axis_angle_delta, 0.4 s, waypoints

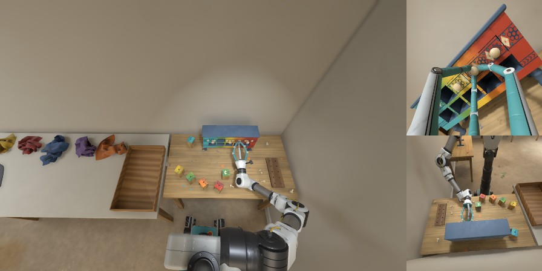R 682 -222 986, 99 6 10, 12 -25 -96, 16, tips 0 -14 199, 13 8 199, -13 7 199. Base. Camera 44 -4 2040, 54 5 -84, 8 -100 0

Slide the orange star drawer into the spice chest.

position: 0.0 0.0 0.0; gripper: 2.3; thumb: 0.0 -0.3 0.0; index: 0.3 0.2 0.0; middle: -0.3 0.2 0.0
base: 0.0 0.0 0.0
